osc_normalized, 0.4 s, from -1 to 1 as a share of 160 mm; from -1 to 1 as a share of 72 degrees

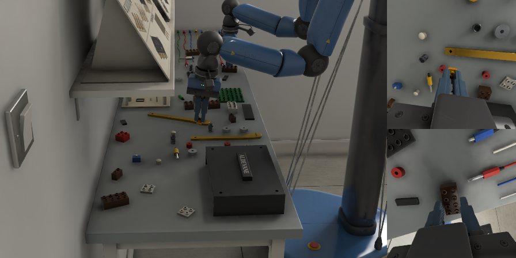R 363 -382 825, 0 0 -100, -18 -98 0, 32. L 515 288 869, 13 1 -99, -98 14 -12, 8. Base. Camera 575 1743 1505, -3 -91 -42, -100 3 -1

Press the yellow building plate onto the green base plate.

[0.000, 0.000, 0.000, 0.000, 0.000, 0.000, 0.32, -0.202, -0.670, -0.001, -0.008, 0.018, 0.025, 1.00, 0.000, 0.000, 0.000]
